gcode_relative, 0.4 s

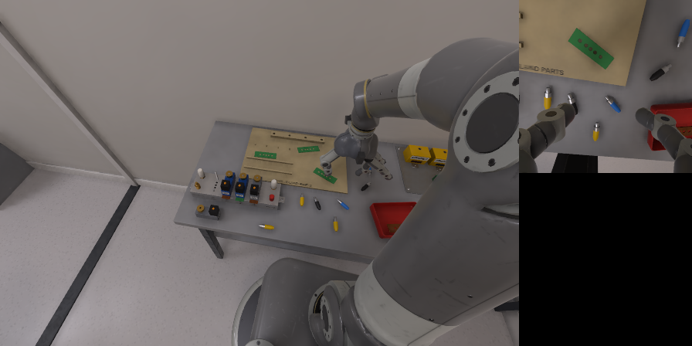R 473 6 145, 1 -7 -100, 19 -98 7, 74, tips 0 -50 176, 30 122 159, 0 48 178, -30 125 157. Camera 10 174 731, 55 14 -83, 24 -97 0

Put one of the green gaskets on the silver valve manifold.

G91 G1 X42.0 Y107.5 Z-0.7 A1.4 B0.1 C-2.1 S74.9
